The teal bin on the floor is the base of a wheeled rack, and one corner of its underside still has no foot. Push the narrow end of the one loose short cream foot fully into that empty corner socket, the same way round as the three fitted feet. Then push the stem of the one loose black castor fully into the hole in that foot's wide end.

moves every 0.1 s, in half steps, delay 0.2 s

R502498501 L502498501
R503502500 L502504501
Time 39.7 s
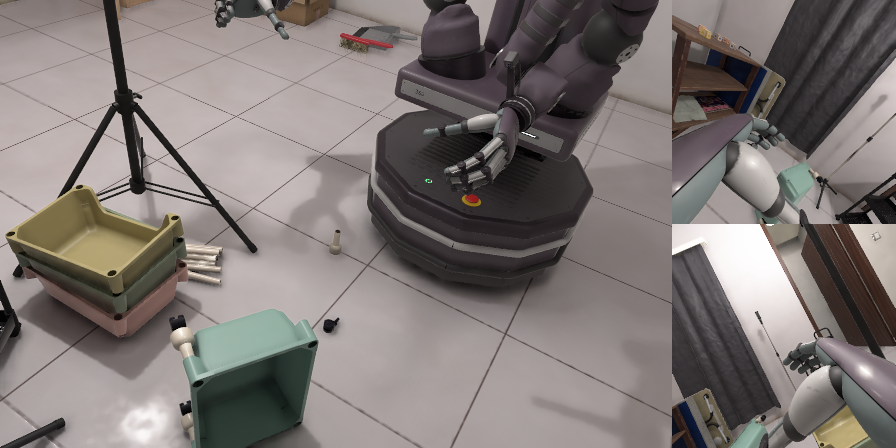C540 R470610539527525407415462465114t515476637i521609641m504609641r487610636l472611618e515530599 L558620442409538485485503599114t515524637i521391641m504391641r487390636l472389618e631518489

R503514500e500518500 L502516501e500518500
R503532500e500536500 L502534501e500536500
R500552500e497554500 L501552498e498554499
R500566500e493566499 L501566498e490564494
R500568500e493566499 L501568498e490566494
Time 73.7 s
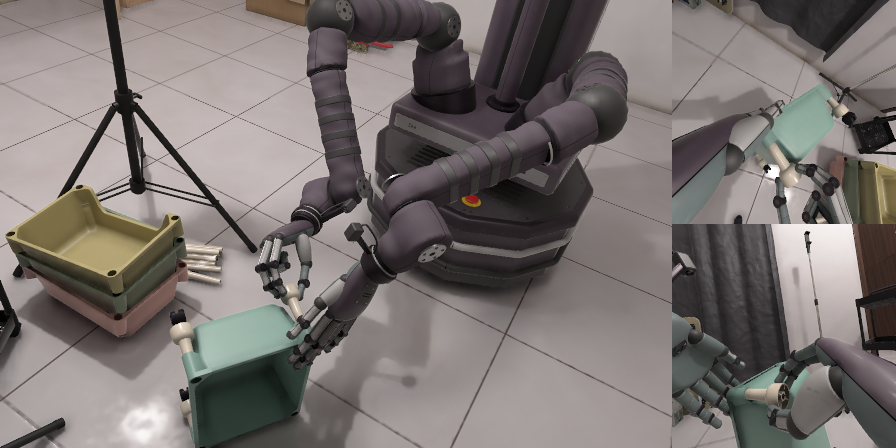C540 R500683415510549414422449462027t516522639i523564640m506564640r491537557l477536552e508599528 L504676410430548553510434574032t562382582i527340609m504329616r481339612l459364596e620599450

R514496486506502502500t503531490i498484495m500485493 L490496521i500502502r501500498
R513494485 L492498519505506504500r500502500
R512494486503502503500 L492498519506504502500i499503503m499503503r500505504
Rt505530491i498486496 Lm499504505r500506506
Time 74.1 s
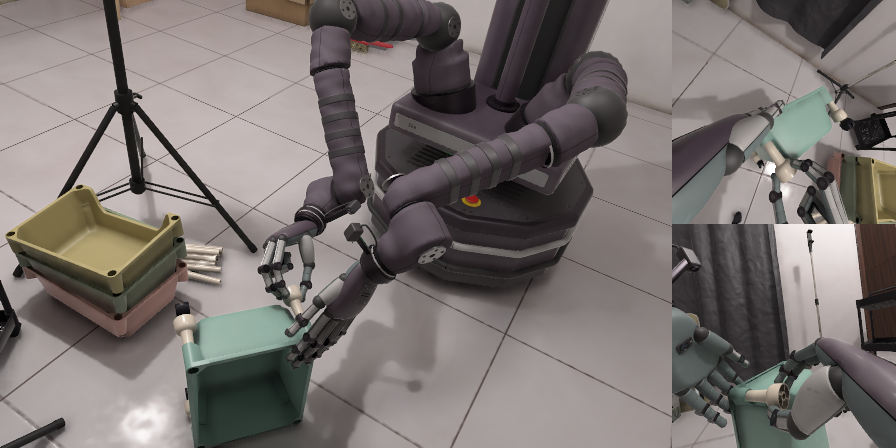C540 R501683414509552415422450462027t514522639i523564640m506564640r491537557l477536552e510598527 L504675411431547555512433573034t562382582i528339607m505326613r483337607l459364596e620601450

Li499503504r499502503
Lr499502504
Rt505529491m500486494 Li499504505m500504505
Lm500504506r499503504
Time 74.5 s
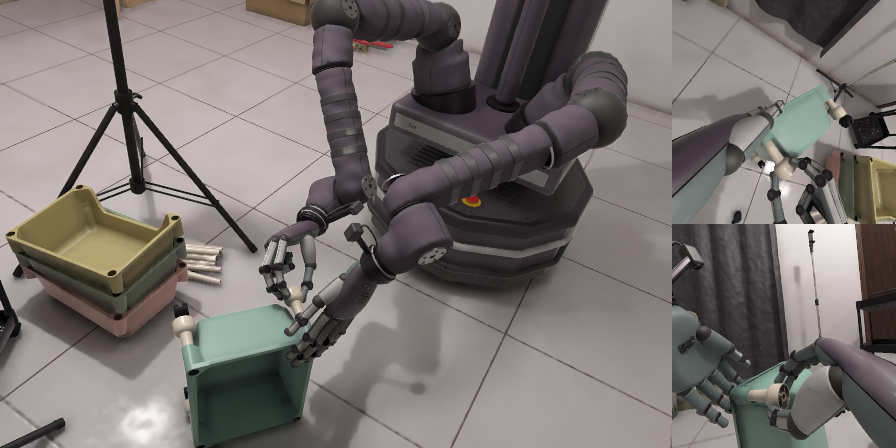C540 R502683413507553415422450462027t514522639i523564640m506564640r491537557l477536552e511597527 L504675411431546555513432573033t562382582i527339608m504327614r482338608l459364596e620601450

Lm500504505r499503504
Li500504504r499501502
Li500503503m499503503r499501502
Lm499503504r499503504
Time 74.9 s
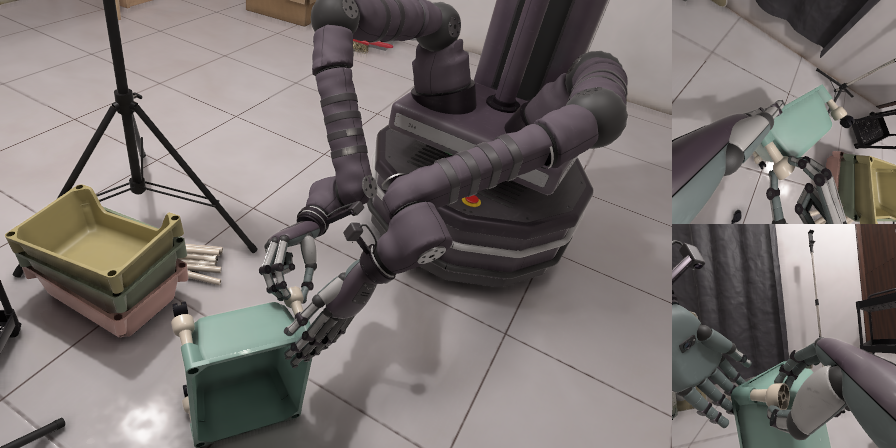C540 R502683413507553415422450462027t515522639i523564640m506564640r491537557l477536552e511598526 L504675411431546555513432572031t562382582i527341610m504329616r482339610l459364596e620601450

Lm499503504r499503504
Lm500504504
Rt505532490i498485495m500485493 Lm500505505
R506498490498498499500t506536487i498483494m500483492 L493500515r500503503
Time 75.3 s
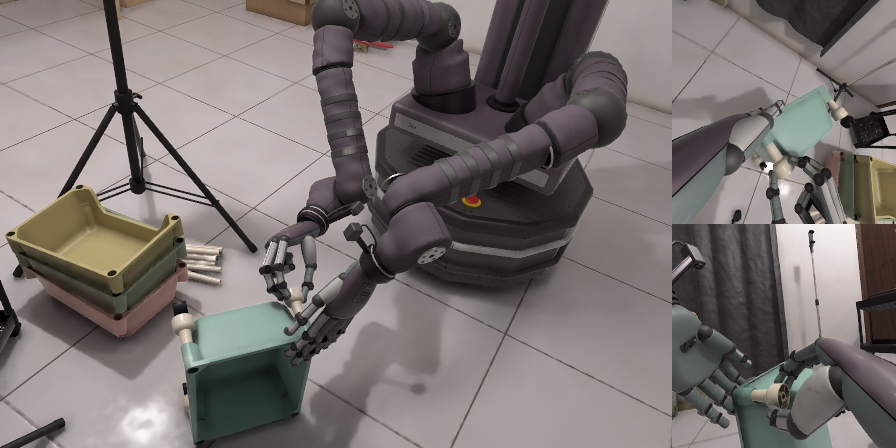C540 R502683413507553415422450462027t515522639i523564640m506564640r491537557l477536552e511598526 L504675411431546556513432572031t562382582i527343612m504329617r481339611l459364596e620601450

R507498485498496499500 L491502516502500501500m500501501r500503503
R510500482 L489502519i500501502e497506500
R510500479497494497500 L486502520502498501500m500501501
R511502475497494497500 L485502521502496501500i500502502m500501501r500503504
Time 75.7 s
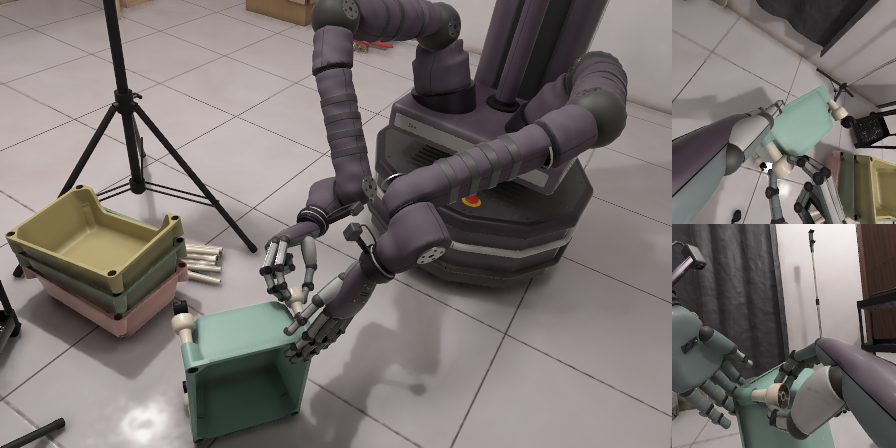C540 R502683412508552415423450462027t515522639i523564640m506564639r491537557l477536552e511598526 L503675412431547555512433573031t562382582i527341610m504330617r482338610l459364596e620601450

R512502473497492497500 L483502523502496501500i500503504
R512504473496492499500 L482504527503496500500r500504505
R512504473496492499500t505535488m500484494 L480502527503498500500
R515504473494492498500t503535488m500485495 L480502530503498500500i499506507m500503504
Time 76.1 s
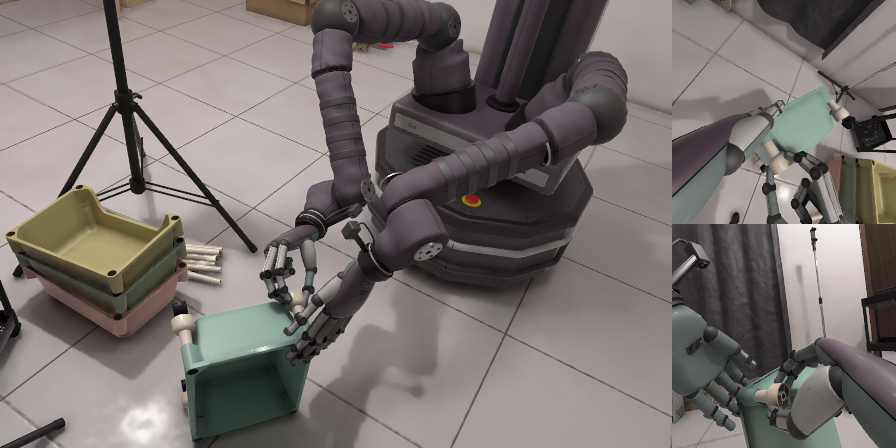C540 R503683410511551415423450460027t515522639i523563640m506564639r491537557l477536552e511600526 L503676411429548552510434574033t562382582i528338607m504329615r481336608l459364596e619599450

R516504472 L478502532r500506507
R518504473497494497500 L479502534i498507508
Rt504536487m499484494 L480500536506500502500i498507508r500507508
Lm500506507r500508508
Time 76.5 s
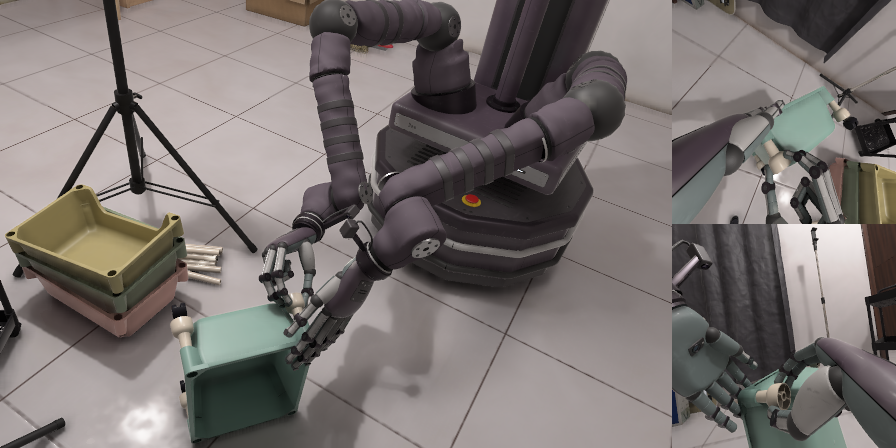C540 R502683409513549414424449460027t514522639i523563639m506563639r491537557l477536552e510601526 L502677411429549550508435576034t562382582i528338607m505327613r482336608l459364596e618598451

Rt505538487i498483494m500484494 Li497507508
R516504482 L484498528i497508509m499506508r499508509
R513504485 L490498518504502501500r499508508
R509504489 L496498507504500501500i497509510m499507509r499508509
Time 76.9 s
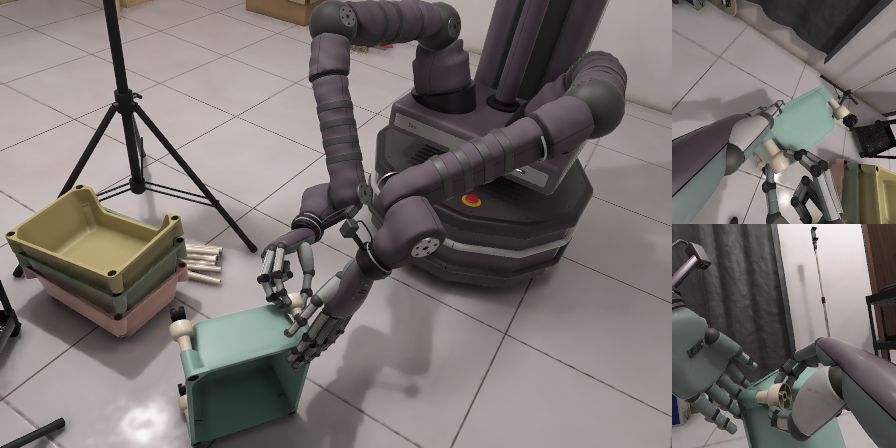C540 R502683409514549414424450459026t513522639i523563639m505564639r491537557l477536552e510602526 L502677411428549549507435576034t562382582i528338607m505327613r482338610l459364596e618598451

R505504494 L501498498503500500500r500507507
R501504498 L506498492i498507507m500508509r500506506
R499506502 L512496486500500500500i499505505r501504504
L522484487502504501500m501505505r500501501
